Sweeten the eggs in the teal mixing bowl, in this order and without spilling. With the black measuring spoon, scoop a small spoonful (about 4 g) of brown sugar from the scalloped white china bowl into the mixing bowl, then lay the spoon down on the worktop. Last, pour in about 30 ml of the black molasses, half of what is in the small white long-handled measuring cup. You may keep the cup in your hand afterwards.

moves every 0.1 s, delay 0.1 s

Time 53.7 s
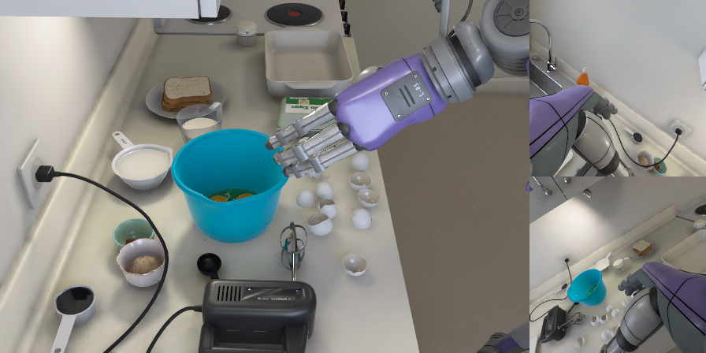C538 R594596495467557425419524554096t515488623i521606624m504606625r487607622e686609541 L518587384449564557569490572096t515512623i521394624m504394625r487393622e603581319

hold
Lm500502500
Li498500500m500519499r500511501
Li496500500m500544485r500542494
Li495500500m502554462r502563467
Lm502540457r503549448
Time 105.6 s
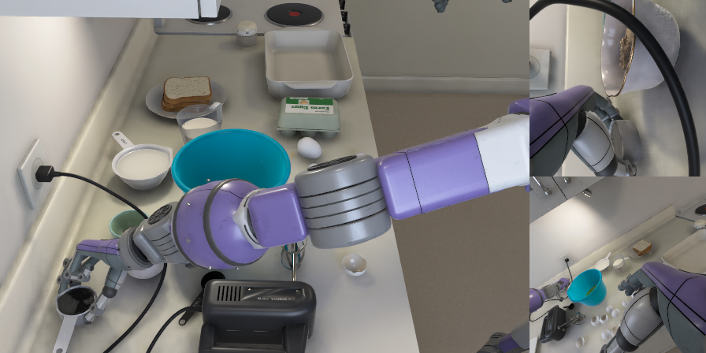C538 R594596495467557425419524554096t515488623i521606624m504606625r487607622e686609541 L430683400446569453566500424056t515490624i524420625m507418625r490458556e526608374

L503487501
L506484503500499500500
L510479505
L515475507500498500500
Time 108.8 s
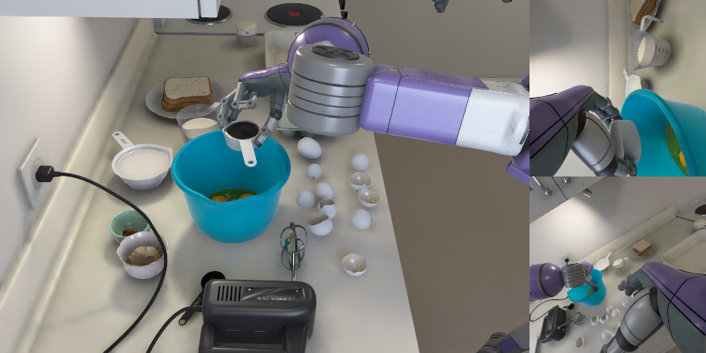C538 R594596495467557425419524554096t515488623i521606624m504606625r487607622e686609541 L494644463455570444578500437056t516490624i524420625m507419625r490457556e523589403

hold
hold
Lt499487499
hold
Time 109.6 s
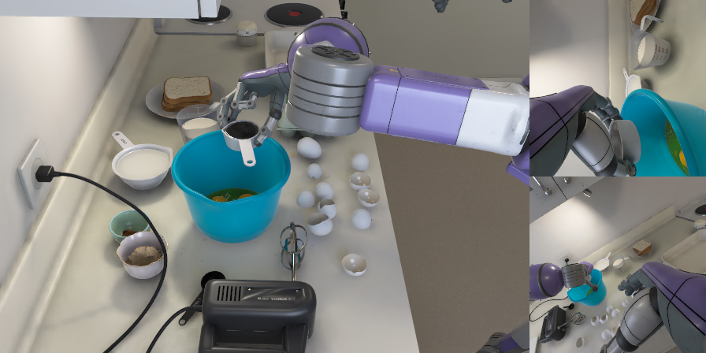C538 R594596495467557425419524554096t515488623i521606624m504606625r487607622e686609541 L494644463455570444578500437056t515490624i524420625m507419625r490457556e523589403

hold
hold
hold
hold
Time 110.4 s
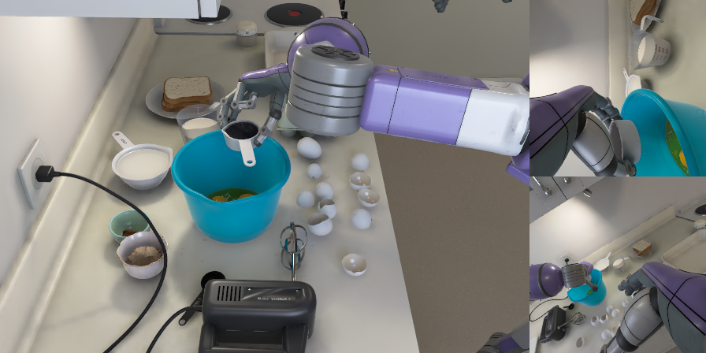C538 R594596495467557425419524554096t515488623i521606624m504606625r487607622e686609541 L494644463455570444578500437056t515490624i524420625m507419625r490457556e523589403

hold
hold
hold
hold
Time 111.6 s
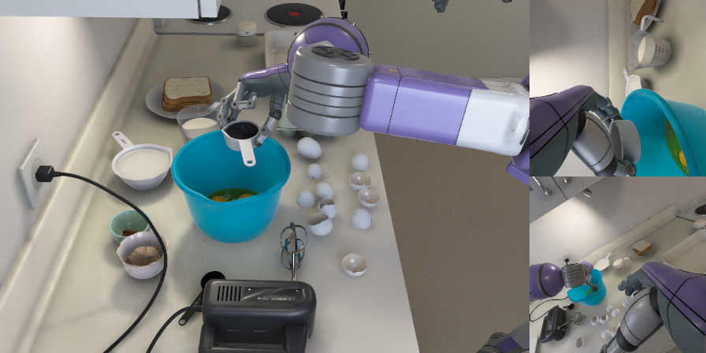C538 R594596495467557425419524554096t515488623i521606624m504606625r487607622e686609541 L494644463455570444578500437056t515490624i524420625m507419625r490457556e523589403

hold
hold
hold
hold
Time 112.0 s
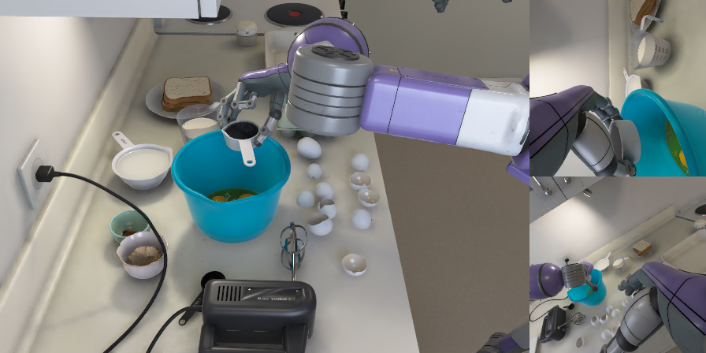C538 R594596495467557425419524554096t515488623i521606624m504606625r487607622e686609541 L494644463455570444578500437056t515490624i524420625m507419625r490457556e523589403

hold
Lt501487500m499507499
hold
hold
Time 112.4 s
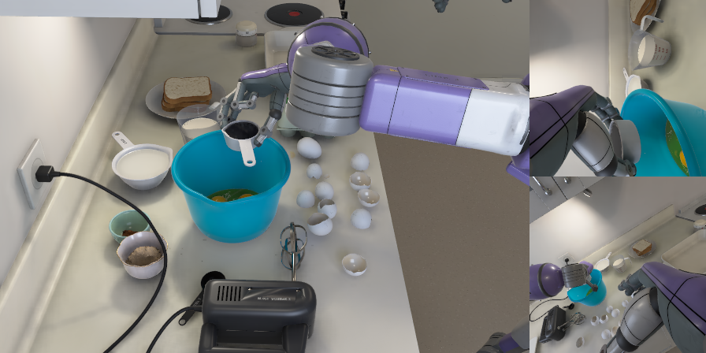C538 R594596495467557425419524554096t515488623i521606624m504606625r487607622e686609541 L494644463455570444578500437056t515490624i524420625m506419625r490457556e523589403

hold
hold
hold
hold
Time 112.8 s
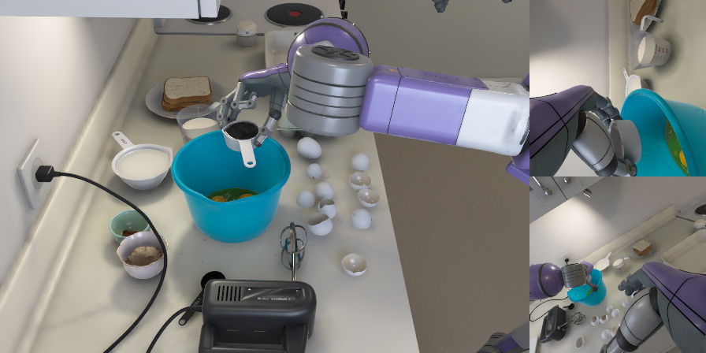C538 R594596495467557425419524554096t515488623i521606624m504606625r487607622e686609541 L494644463455570444578500437056t516491625i524420625m506419625r490457556e523589403

hold
hold
hold
Lt499487499
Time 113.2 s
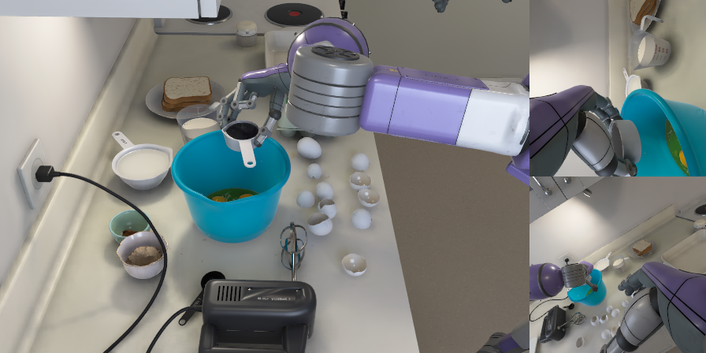C538 R594596495467557425419524554096t515488623i521606624m504606625r487607622e686609541 L494644463455570444578500437056t516491625i524420625m506419625r490457556e523589403

hold
hold
hold
hold
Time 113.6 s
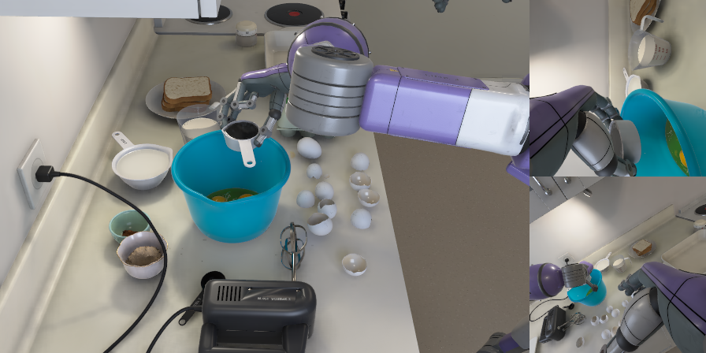C538 R594596495467557425419524554096t515488623i521606624m504606625r487607622e686609541 L494644463455570444578500437056t515490625i524420625m506419625r490457556e523589403

hold
hold
L500498500504500495500
L499497500509500490500
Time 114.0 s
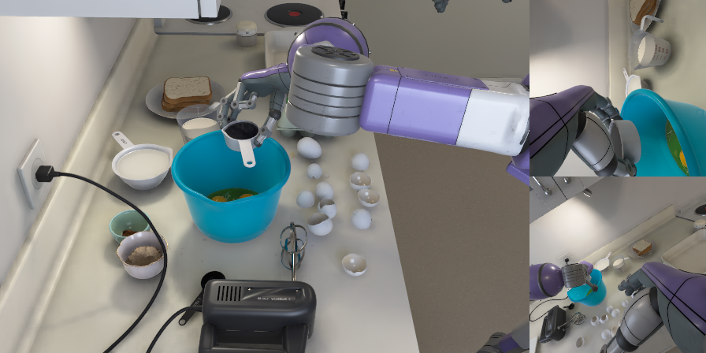C538 R594596495467557425419524554096t515488623i521606624m504606625r487607622e686609541 L494644463455570444578500437056t515490625i524420625m506419625r490457556e523589402

L498496499512500488500
L499497498512500487500
L499498498512500488500
L498498498512500488500
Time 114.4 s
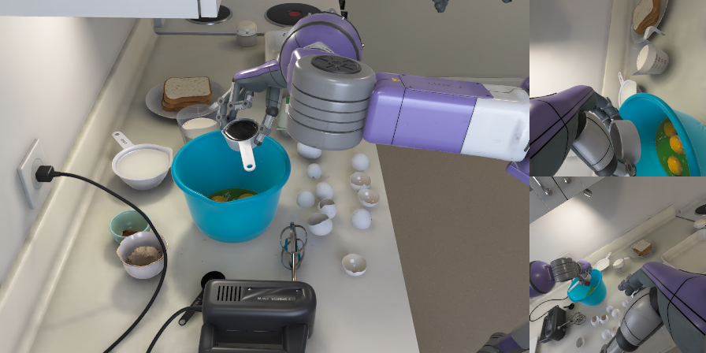C538 R594596495467557425419524554096t515488623i521606624m504606625r487607622e686609541 L494643463467583455577497437056t515490625i524420625m506419625r490457556e523589395

L497498498512500488500
L497498498512500487500
L497498497512500487500
L497498497512500487500
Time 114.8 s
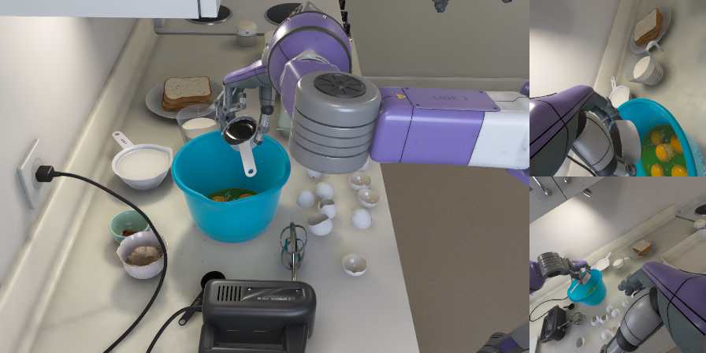C538 R594596495467557425419524554096t515488623i521606624m504606625r487607622e686609541 L494643463482594470577494436056t515490625i524420625m506419625r490457556e523590386

L497499497512499487500
L497499497511500488500
L496498497510500490500
L497498497509500491500
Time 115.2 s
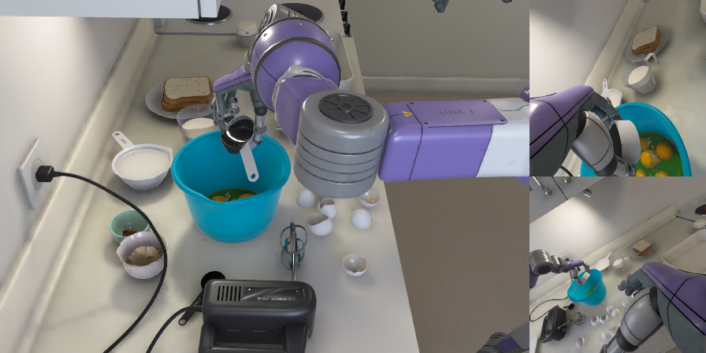C538 R594596495467557425419524554096t515488623i521606624m504606625r487607622e686609541 L494643462500599486575491435056t515490625i524420625m506419625r490457556e525592378

L497498497509500491500
L497498497508500492500
L498498498505500495500
hold
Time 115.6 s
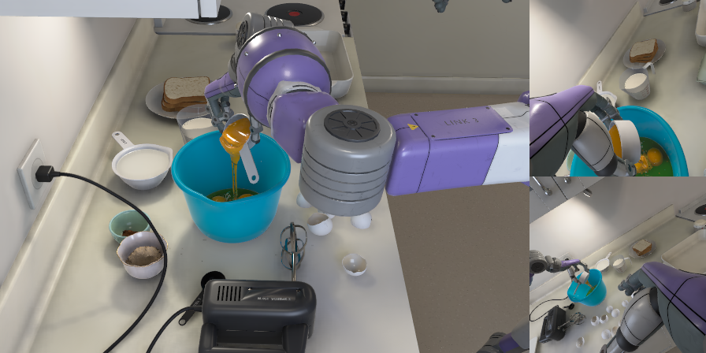C538 R594596495467557425419524554096t515488623i521606624m504606625r487607622e686609541 L493642462512599498574489434056t515490625i524420625m506419625r490457556e526594374

hold
hold
hold
hold
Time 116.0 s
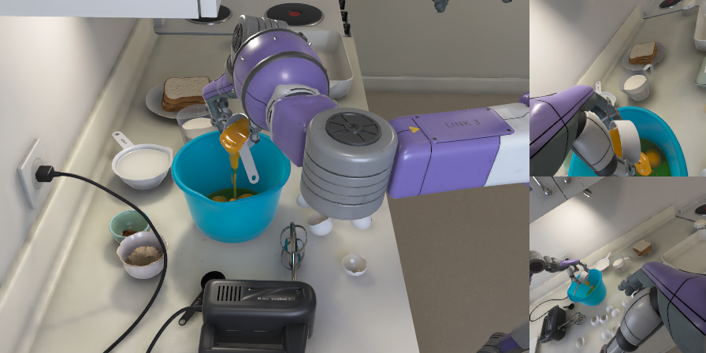C538 R594596495467557425419524554096t515488623i521606624m504606625r487607622e686609541 L493642461514599500574489433056t515490625i524420625m506419625r490457556e526594373

hold
hold
L501501501497500503500e499495504
L502502502494500506500
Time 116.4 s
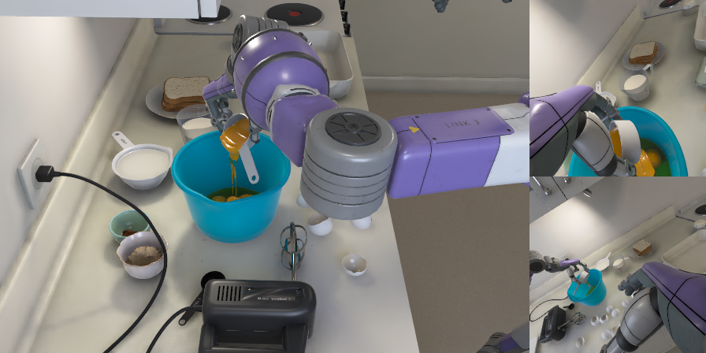C538 R594596495467557425419524554096t515488623i521606624m504606625r487607622e686609541 L493642461514599499574489433056t515490625i524420625m506419625r490457556e526593373

L503501503492500508500
L503501502492500508500
L503501502492500508500
L502501502492500508500
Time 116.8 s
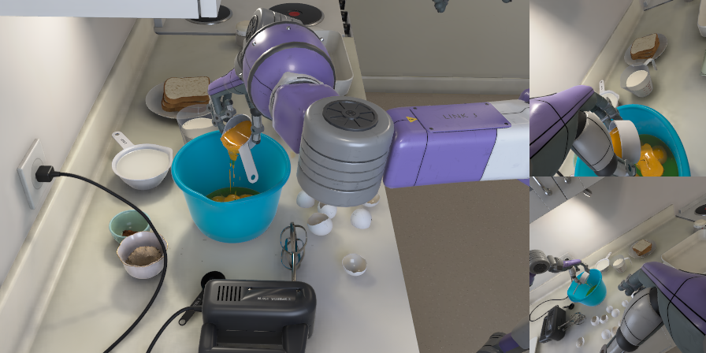C538 R594596495467557425419524554096t515488623i521606624m504606625r487607622e686609541 L493643462504599490575490434056t515490625i524420625m506419625r490457556e525592376

L502500503492500509500
L503500503493500509500
L503501502492500508500
L502501502492500508500
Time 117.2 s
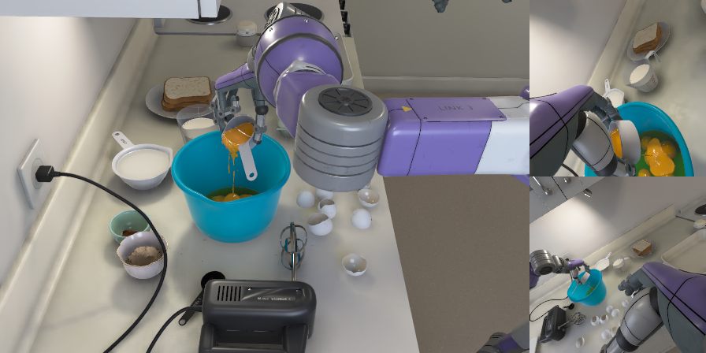C538 R594596495467557425419524554096t515488623i521606624m504606625r487607622e686609541 L494643463491597478576493436056t515490625i524420625m506419625r490457556e524590382

L502501502492500508500
L502501502492500508500
L502501501493500507500
L501500501495500506500
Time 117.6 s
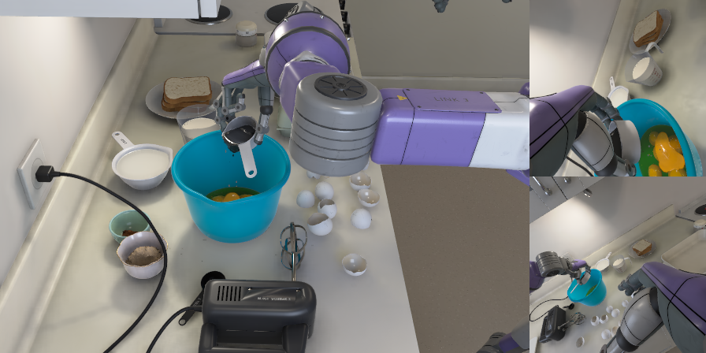C538 R594596495467557425419524554096t515488623i521606624m504606625r487607622e686609541 L494643463480592467577494436056t515490625i524420625m506419625r490457556e523589388

L501500501496500505500
L501500501496500504500
L501500501497500503500
L500501500498500502500
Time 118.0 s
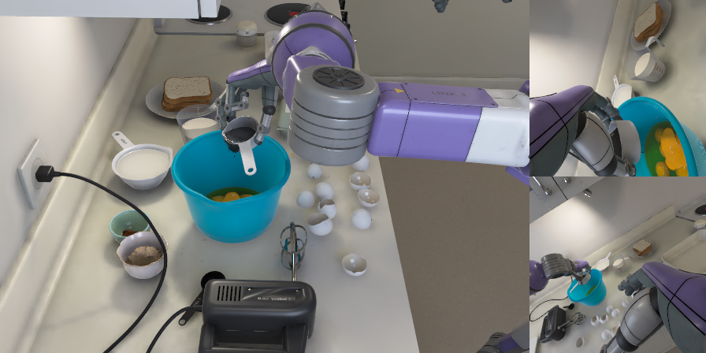C538 R594596495467557425419524554096t515488623i521606624m504606625r487607622e686609541 L494643463474589462577495437056t515490625i524420625m506419625r490457556e523589391

L500501500498500501500
L500501500498500501500
L500500500498500502500
hold
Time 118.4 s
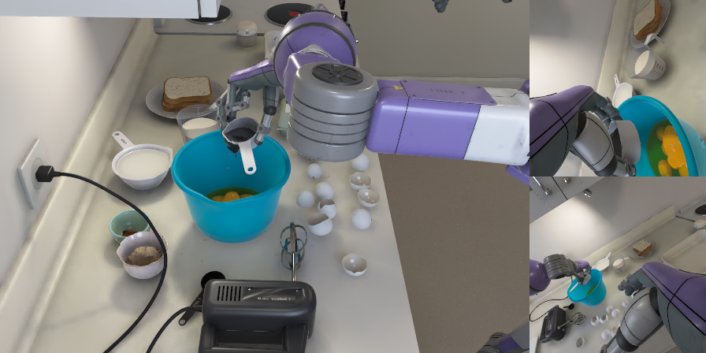C538 R594596495467557425419524554096t515488623i521606624m504606625r487607622e686609541 L494643463473588460577495437056t515490625i524420625m506419625r490457556e523589392

L501500501499500502500
L501500501498500502500
L501501501497500503500
L500500500497500503500
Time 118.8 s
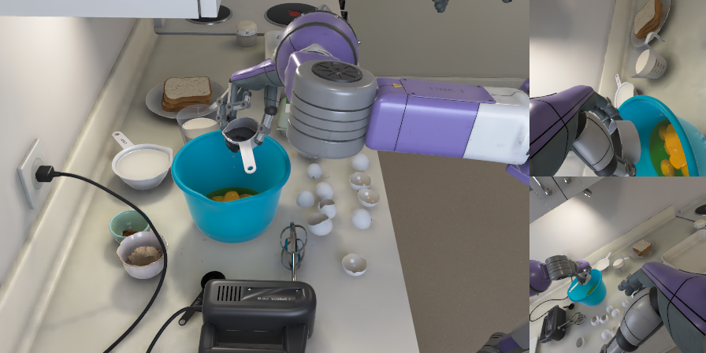C538 R594596495467557425419524554096t515488623i521606624m504606625r487607622e686609541 L495643463470585458577496437056t515490625i524420625m506419625r490457556e523589394

L500500500496500504500
L501500501495500505500
L501502501494500507500
L501502501493500508500
